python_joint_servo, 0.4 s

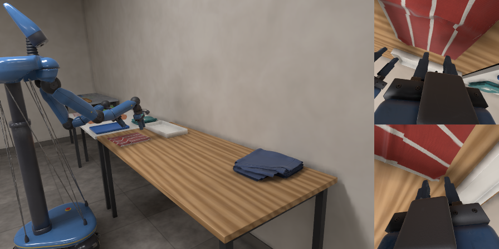R joints -8 40 68 3 -96 -124, 697 -114 109, 21 8 -97, 71 67 21, 36. L joints -19 15 105 -2 -87 -156, 597 42 112, 53 -15 -84, -3 98 -19, 36. Torso joints 651. Base. Camera -123 -2041 628, 53 81 -24, 83 -56 -5
right.servo_j([-0.144, 0.706, 1.181, 0.053, -1.667, -2.168])
right.gripper.move(0.036)
left.servo_j([-0.340, 0.262, 1.827, -0.038, -1.513, -2.722])
left.gripper.move(0.036)
torso.move(0.651)
base.move(0.000, 0.000, 0.000)

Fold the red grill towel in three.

right.servo_j([-0.140, 0.750, 1.127, 0.035, -1.651, -2.409])
left.servo_j([-0.273, 0.414, 1.665, -0.041, -1.616, -2.760])
